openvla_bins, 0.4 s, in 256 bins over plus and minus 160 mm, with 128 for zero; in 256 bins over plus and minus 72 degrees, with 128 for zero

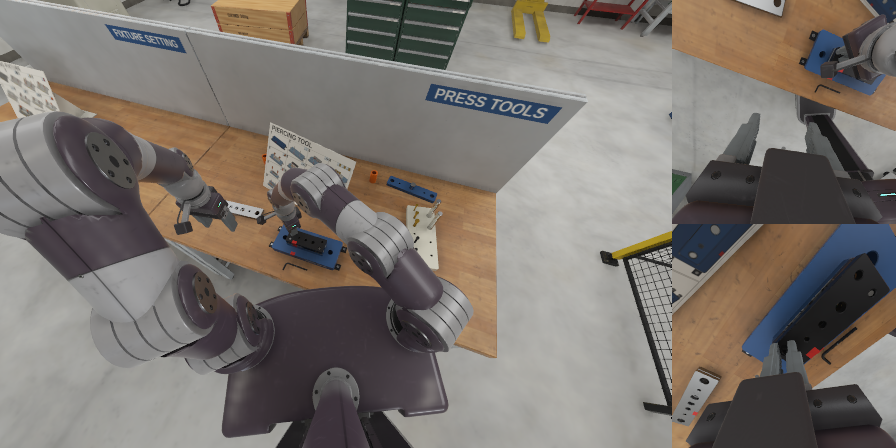R -170 25 883, 0 50 87, 53 73 -43, 12. L -330 -1 638, -1 50 87, 99 15 -8, 66. Base. Camera 866, 0 -50 -86

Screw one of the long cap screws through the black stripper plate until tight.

128 128 128 128 171 201 1 128 128 128 128 128 128 179 128 128 128
